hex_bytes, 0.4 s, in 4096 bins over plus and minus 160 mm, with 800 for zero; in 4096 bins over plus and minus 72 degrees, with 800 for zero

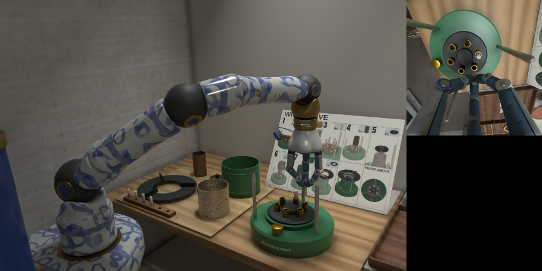R 248 395 864, 0 100 0, 98 0 18, 4, tips 0 -10 146, 9 5 146, -8 5 146. Base. Camera 559, -2 27 96, 100 7 0

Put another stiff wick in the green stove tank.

7F08038CB807815800FFF800800800800800800800800800800800800
